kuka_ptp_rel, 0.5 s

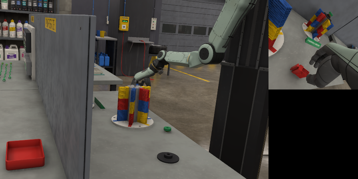R joints 111 18 68 26 -56 -61, -55 -584 101, -15 -8 -99, 48 -88 0, 33, tips 20 30 148, 31 83 150, 8 82 150, -13 48 79. Torso joints 835. Base. Camera 1351 322 510, -81 -55 -23, -57 82 7

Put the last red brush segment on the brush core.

PTP_REL {A1 0.01, A2 1.44, A3 -7.78, A4 2.16, A5 5.65, A6 -3.62}
GRIP(33.1)
SET_index({index_x 0.0, index_y -1.5, index_z -0.5})
SET_middle({middle_x 0.0, middle_y -1.5, middle_z -0.5})
